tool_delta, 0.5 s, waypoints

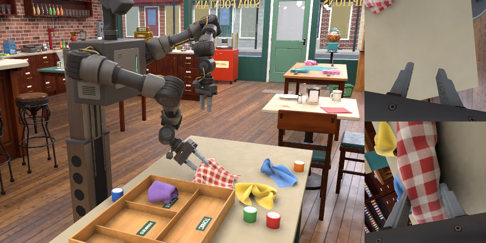R 85 605 1465, 75 58 -31, -53 82 23, 48. L 115 407 1730, -1 100 1, -60 -1 80, 40. Base. Camera 657, 0 26 96, 100 0 0

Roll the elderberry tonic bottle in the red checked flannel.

R500486501500500500533 L500500500 B500500500
